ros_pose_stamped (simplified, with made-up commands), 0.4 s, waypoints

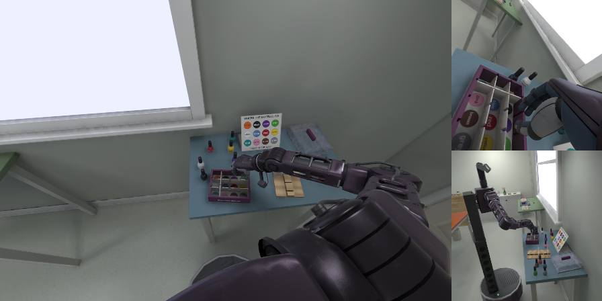R 401 -244 100, 9 5 -99, 81 57 10, 15, tips 13 26 104, 20 53 105, 5 53 106, -8 34 55, -18 33 50. Base. Camera 116 -37 718, 54 -27 -80, -46 -89 0
pose: {position: {x: 0.4009, y: -0.2443, z: 0.1005}, orientation: {x: 0.460, y: 0.886, z: 0.044, w: 0.027}}
gripper: {position: 0.0147}
thumb: {thumb_x: 0.0126, thumb_y: 0.0255, thumb_z: 0.1042}
index: {index_x: 0.0196, index_y: 0.0529, index_z: 0.1053}
middle: {middle_x: 0.0050, middle_y: 0.0529, middle_z: 0.1056}
ring: {ring_x: -0.0084, ring_y: 0.0339, ring_z: 0.0551}
little: {little_x: -0.0181, little_y: 0.0329, little_z: 0.0501}
base: {forward: 0.0000, left: 0.0000, turn_left: 0.000}

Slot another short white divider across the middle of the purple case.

pose: {position: {x: 0.3726, y: -0.3345, z: 0.1046}, orientation: {x: 0.649, y: 0.759, z: 0.037, w: 0.032}}
gripper: {position: 0.0148}
thumb: {thumb_x: 0.0125, thumb_y: 0.0253, thumb_z: 0.1042}
index: {index_x: 0.0196, index_y: 0.0525, index_z: 0.1055}
middle: {middle_x: 0.0050, middle_y: 0.0524, middle_z: 0.1057}
ring: {ring_x: -0.0085, ring_y: 0.0338, ring_z: 0.0550}
little: {little_x: -0.0179, little_y: 0.0329, little_z: 0.0503}
